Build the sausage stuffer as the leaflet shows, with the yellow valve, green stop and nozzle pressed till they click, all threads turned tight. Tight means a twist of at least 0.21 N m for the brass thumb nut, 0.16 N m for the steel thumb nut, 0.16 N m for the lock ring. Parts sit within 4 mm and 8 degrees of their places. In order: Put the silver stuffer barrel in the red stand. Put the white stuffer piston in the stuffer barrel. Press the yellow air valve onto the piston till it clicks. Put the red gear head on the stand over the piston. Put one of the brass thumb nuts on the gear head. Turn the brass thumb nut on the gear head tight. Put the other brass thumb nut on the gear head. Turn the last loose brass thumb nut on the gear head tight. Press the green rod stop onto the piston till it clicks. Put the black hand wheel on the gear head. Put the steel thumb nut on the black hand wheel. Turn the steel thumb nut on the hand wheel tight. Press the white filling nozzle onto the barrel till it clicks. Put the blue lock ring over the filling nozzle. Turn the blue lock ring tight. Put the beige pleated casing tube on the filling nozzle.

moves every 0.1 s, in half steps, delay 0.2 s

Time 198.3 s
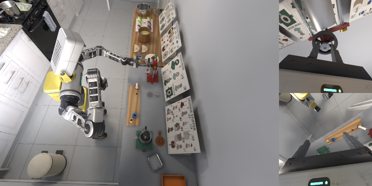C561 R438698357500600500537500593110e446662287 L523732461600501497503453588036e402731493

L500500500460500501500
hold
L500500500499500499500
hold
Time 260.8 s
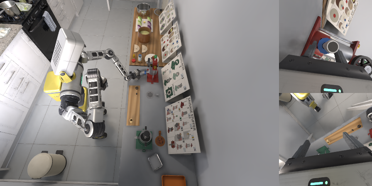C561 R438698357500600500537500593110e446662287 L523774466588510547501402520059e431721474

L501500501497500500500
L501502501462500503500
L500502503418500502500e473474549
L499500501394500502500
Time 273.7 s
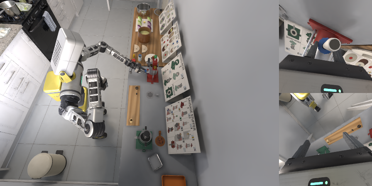C561 R438698357500600500537500593110e446662287 L523774465586549487503520598047e414717493

L500502500564500499500
L501502501562500498500
L501502501557500498500
L501500501537500499500
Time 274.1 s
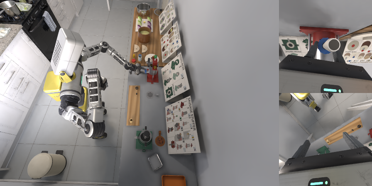C561 R438698357500600500537500593110e446662287 L524774465587548512503471596047e420715490

L500500500517502499500
L500498500
hold
hold
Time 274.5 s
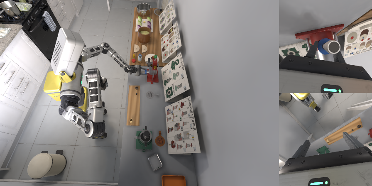C561 R438698357500600500537500593110e446662287 L524774466587545520502457590048e421715488

L500498497503500500515
hold
hold
hold
hold
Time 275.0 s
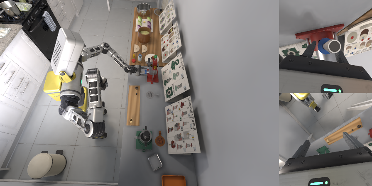C561 R438698357500600500537500593110e446662287 L524774465587545520502456590063e421715488

hold
hold
hold
L500502503
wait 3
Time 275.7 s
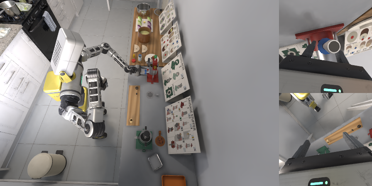C561 R438698357500600500537500593110e446662287 L524774465587545520503455589063e422715488

L476488494
L450472486
L431452474490498502500
L422438460477496504500e457466539
L425422443463492507500e467456532
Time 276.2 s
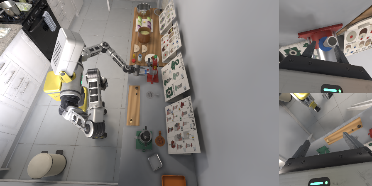C561 R438698357500600500537500593110e446662287 L516770463587546520503456590063e416713493

L433412428452486510500
L440410421447482513500
L441416417441480516482
L446428408438478519500
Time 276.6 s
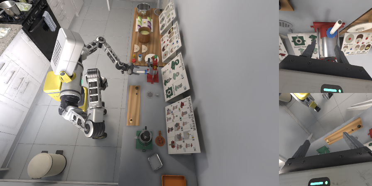C561 R438698357500600500537500593110e446662287 L502755452584553513498480598063e411706498

L455442400441476522500e539482479
L466464391441474524500e557488463
L475482386443472526500
L484502386446470529500
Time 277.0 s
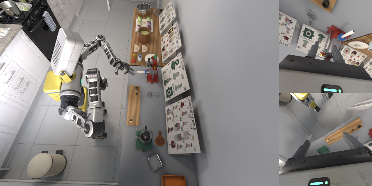C561 R438698357500600500537500593110e446662287 L491739433574567499482521596045e414702496

L491516387449468531500
L497526390451466531500e559532429
L501532391453466533500e549536428
L501536391454466534500e542542424
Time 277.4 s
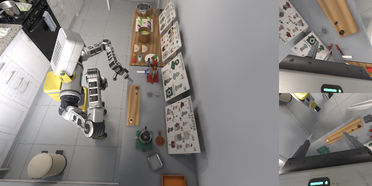C561 R438698357500600500537500593110e446662287 L487739408561578485454550573045e429705484

L501538391457464537500e536544418
L504536388460464539500e531540414
L504536385462462541500
L503540380466462542500
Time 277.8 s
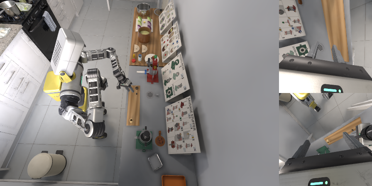C561 R438698357500600500537500593110e446662287 L487747384545585472424553538045e438714467

L502542375470462543500
L505540373474464542500
L505540375477468539500e499512384
L505538389483474530500
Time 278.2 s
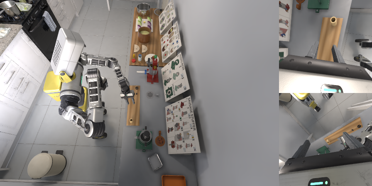C561 R438698357500600500537500593110e446662287 L487755358526588460404529502045e443722444

L504538408488480522500
L504540443493488513500
L504538476497494506500
L503524494
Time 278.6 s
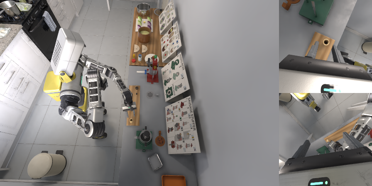C561 R438698357500600500537500593110e446662287 L488764334513587452402503480045e441724420

L503508500
hold
hold
hold
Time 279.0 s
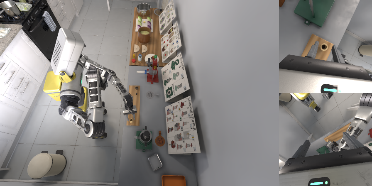C561 R438698357500600500537500593110e446662287 L488769330511587451403500477045e440725415

L500500500
hold
L500508500
L501524501
L501538501
L500544500
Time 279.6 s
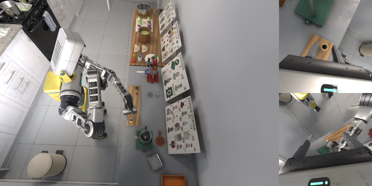C561 R438698357500600500537500593110e446662287 L488771331512587452403500477045e439726415

L500542500
L500536500
L500526500
L500512500
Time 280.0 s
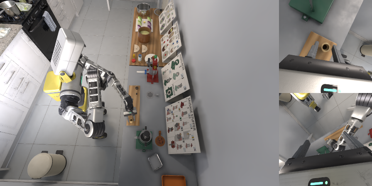C561 R438698357500600500537500593110e446662287 L488779331512587452403500477045e437728414

hold
hold
L500498500500500500460
L500500500500500500460
L500500500500500500460
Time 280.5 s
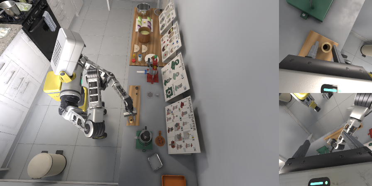C561 R438698357500600500537500593110e446662287 L488782331512587452403500477045e437729413

L500500500500500500490
L500500500500500500490
L500500500500500500490
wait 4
L500474500
L500448506e516482521
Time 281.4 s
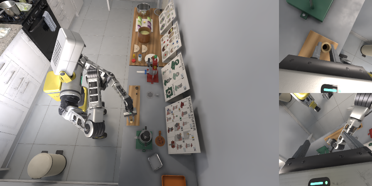C561 R438698357500600500537500593110e446662287 L488782331512587452403500477027e437729413

L501440525501506493500e521484545
L499444551504512484500
L497446582508520474500
L495450608513526466500
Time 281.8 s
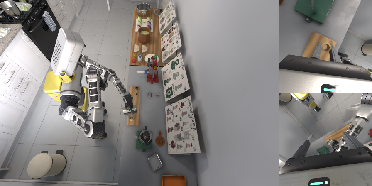C561 R438698357500600500537500593110e446662287 L488770336515586452402507481027e440727423

L494460626520532458500e501488627
L494472632524536454500e491480629
L495486630527538454500e480480621
L495498627531538455500e468480616
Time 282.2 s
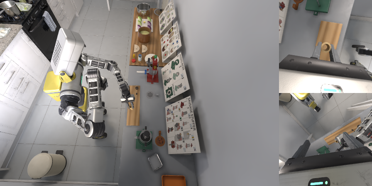C561 R438698357500600500537500593110e446662287 L487761362532585458407537506027e440725450

L495506622534536455500e461480603
L496512618537536455500e452480598
L498518616540534458500e446480589
L496520615541534459500e440482581
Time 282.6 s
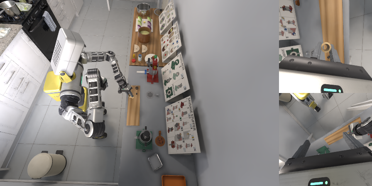C561 R438698357500600500537500593110e446662287 L486761385548581466427558537027e434722468

L496522615544532462500e436480577
L495522616547530462500e433478569
L495520619548528463500e427480563
L492522622551526466500e422482556
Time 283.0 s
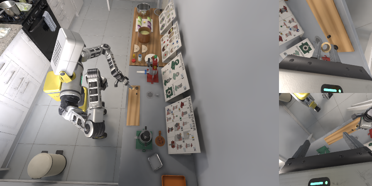C561 R438698357500600500537500593110e446662287 L485766414567571478464556574027e418716490

L493524628551524469500e418478552
L494524632551522472500
L493524630549518474500
L492522622543514477500
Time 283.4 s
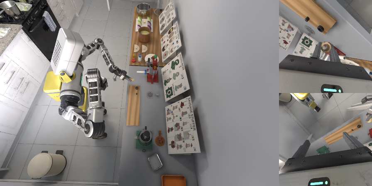C561 R438698357500600500537500593110e446662287 L484770438578561488489533594027e405713499

L497518602533510485500
L508512576522506491500
L524506545514504494500
L535504519
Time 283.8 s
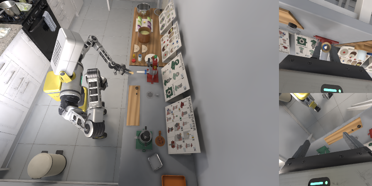C561 R438698357500600500537500593110e446662287 L484775464586551497502503600027e388710505

L526500505503500500500
hold
hold
hold
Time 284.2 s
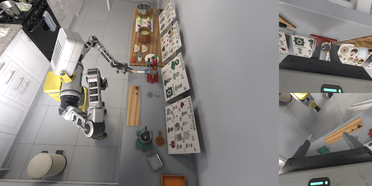C561 R438698357500600500537500593110e446662287 L489775467586550498503500600027e391711505

hold
L514500497500498497500e518500495
L525500494500496497500
L531500493499496499500
L525500499
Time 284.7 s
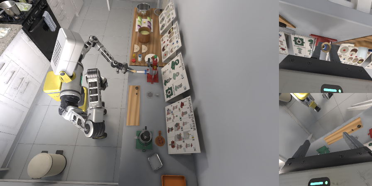C561 R438698357500600500537500593110e446662287 L489775466587550498502500600027e392711504

L516498501
hold
hold
hold
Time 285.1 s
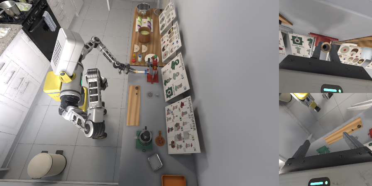C561 R438698357500600500537500593110e446662287 L495775466587549500500500600027e397712503

L514500500
L530500501
L540500502500502500500
L538500503500504500500
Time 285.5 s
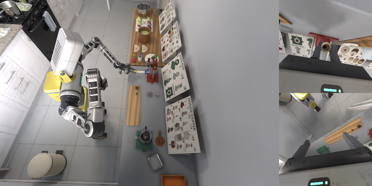C561 R438698357500600500537500593110e446662287 L498775466587549500500500600027e399712502

L535500503
L534498502
L533498500
L530500501
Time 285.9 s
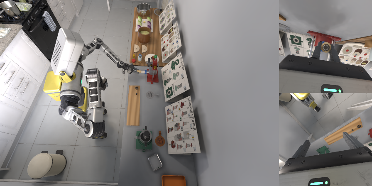C561 R438698357500600500537500593110e446662287 L505775466587549498502500600027e403713500

L517500499
L506500500
hold
L500500500500502500500
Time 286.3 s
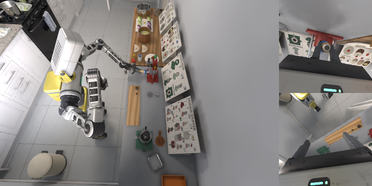C561 R438698357500600500537500593110e446662287 L510775466587549498502500600027e407714498

hold
hold
hold
L500500500500500500517
hold
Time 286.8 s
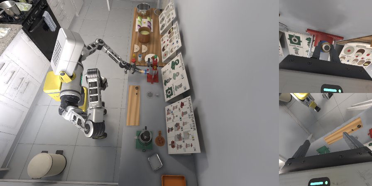C561 R438698357500600500537500593110e446662287 L510775466587549497503500600027e407713498

hold
hold
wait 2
L477488501
L453472500
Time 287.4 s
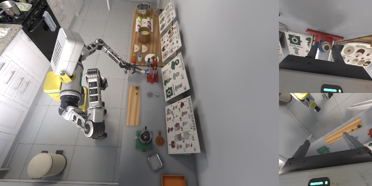C561 R438698357500600500537500593110e446662287 L510775466587549497503500600044e407713498

L435452502e447466530
L426436502e437454532
L425416504e425448531
L429400502
